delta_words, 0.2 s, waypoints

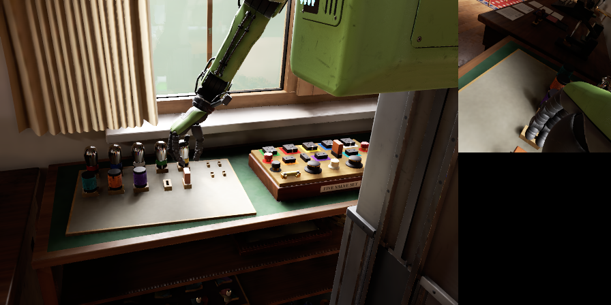R -97 474 965, 11 99 -13, -94 6 -34, 25, tips 15 27 124, 23 67 125, 6 67 125, -10 40 66. Base. Camera 569, 1 43 91, 100 -3 0

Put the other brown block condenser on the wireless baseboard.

R left 7 down 5 tipaway 2 cw 2 close 1t499501500i500500500m500500500r500500500 B500500500
